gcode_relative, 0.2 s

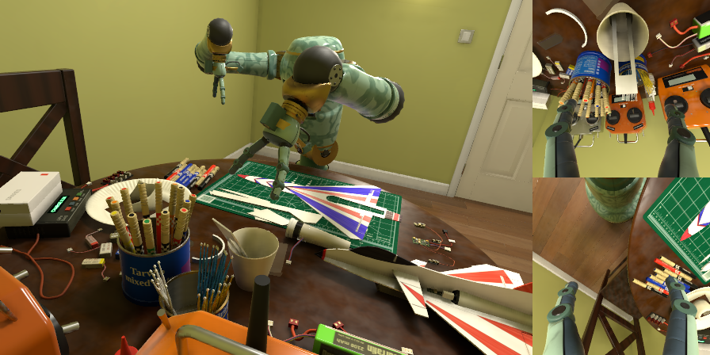R 357 20 178, 0 0 -100, 0 100 0, 83, tips 0 -50 96, 0 49 97. L 452 573 176, 56 19 -81, -26 97 5, 83, tips 0 50 96, 0 -49 97. Camera 600 950 358, -37 -84 -40, -92 37 8

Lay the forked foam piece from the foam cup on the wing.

T2 G91 G1 X6.6 Y1.3 Z2.4 A-1.7 B-2.0 C4.2 S83.2
